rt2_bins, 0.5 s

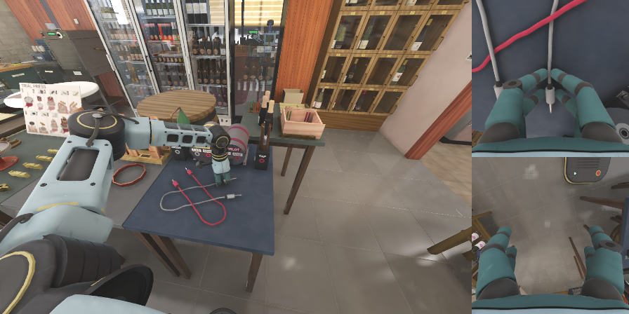R 384 -382 332, 0 0 -100, 0 100 0, 112, tips 19 -66 131, 19 66 131, -19 66 131, -19 -66 131. L 504 298 17, 0 1 -100, 73 68 0, 2, tips 19 8 133, 19 -11 133, -19 -15 131, -19 15 131. Base. Head 27 40. Camera 128 38 530, 68 35 -64, 45 -89 0

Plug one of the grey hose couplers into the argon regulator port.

0 128 128 128 128 128 128 0 128 128 128 128 128 128 128 128 128 128 128 128 128 128 130 129 128 131 255 128 108 116 128 157 108 128 157 110 128 99 110 128 128 128 128 128
